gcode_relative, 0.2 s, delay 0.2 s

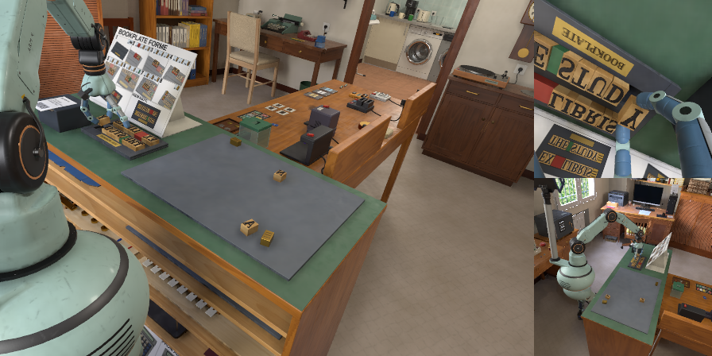R 394 -448 919, 0 -11 -99, 100 1 -1, 93, tips 0 -111 126, 23 13 147, -23 13 147. Base. Camera -586 164 1412, 43 -74 -51, -81 -57 14

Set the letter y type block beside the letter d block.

G91 G1 X-1.2 Y-0.4 Z-9.3 A-0.5 B0.4 C-0.6 S77.7
